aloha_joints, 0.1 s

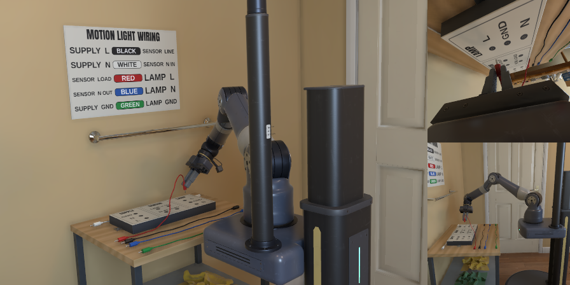R joints 27 69 48 41 86 -125, 620 -126 102, 5 70 -71, -100 7 0, 13. Torso joints 486. Base. Camera -751 886 516, 75 -64 -15, -65 -76 -4
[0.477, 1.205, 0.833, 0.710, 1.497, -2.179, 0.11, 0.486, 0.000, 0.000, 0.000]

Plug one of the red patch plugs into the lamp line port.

[0.487, 1.263, 0.793, 0.755, 1.524, -2.193, 0.00, 0.486, 0.000, 0.000, 0.000]
